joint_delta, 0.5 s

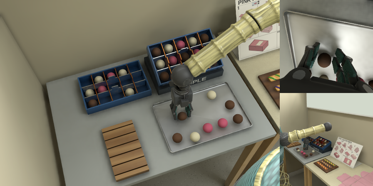R joints 112 49 52 124 -81 -62 101, 566 -175 887, -12 9 -99, -57 -82 -1, 50. Torso joints 662. Base. Camera 180 387 2100, 41 -35 -84, -72 -69 -6

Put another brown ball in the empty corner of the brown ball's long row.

R500505509503503491500486 B500500500
